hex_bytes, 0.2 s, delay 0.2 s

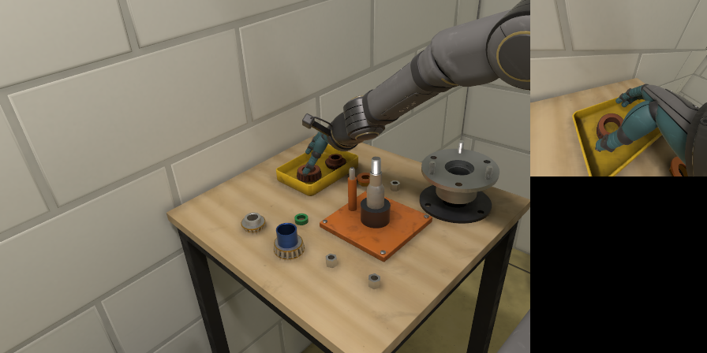R 43 459 814, -56 82 13, 23 0 97, 72, tips 12 -2 105, 20 80 105, 5 84 105. Base. Camera 504, -6 51 86, 99 12 0

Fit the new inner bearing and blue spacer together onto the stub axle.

7C05917916B280F9E01AB8008008008008008008007F37FB800800800
